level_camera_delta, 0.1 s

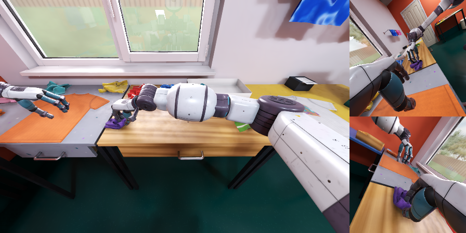R -276 432 450, -28 95 12, -86 -31 40, 20, tips 22 38 153, 30 78 155, 6 79 155. L -585 369 444, 32 94 9, -91 34 -26, 60, tips 21 -18 153, 29 -98 155, 5 -98 155. Base. Head 0 42. Camera 1222, 0 67 74, 100 0 0

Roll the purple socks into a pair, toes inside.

R498500501501500503491t500505500i500495500m500495500 L500500500500500500501t500500500i500500500m500500500 B500500500
